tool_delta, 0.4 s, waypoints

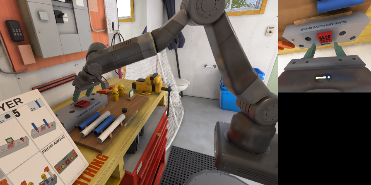R -266 266 592, -50 84 22, -46 -5 -89, 62. Base. Camera 376, -1 39 92, 100 3 0

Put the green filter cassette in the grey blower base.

R498469471497498551502 B500500500
